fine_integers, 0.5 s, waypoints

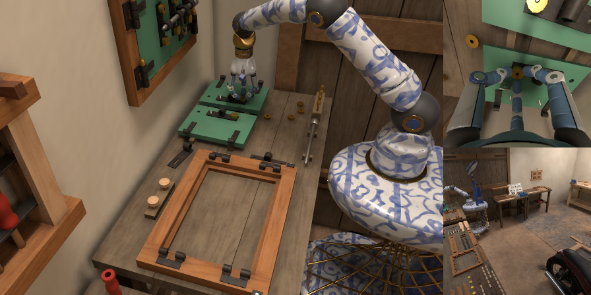R 556 -216 864, -1 1 -100, 95 -31 -1, 22, tips 0 -19 147, 17 10 146, -17 10 147. Base. Camera 275 882 1557, 24 -73 -64, -95 -30 -1
55590,-21649,86407,-25305,-18419,75,2214,0,-1851,14658,1676,952,14629,-1686,967,14675,0,0,0

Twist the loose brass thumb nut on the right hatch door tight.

55560,-21563,87371,-15047,-27560,49,948,0,-1230,14661,1117,667,14630,-1103,570,14664,1,2,3
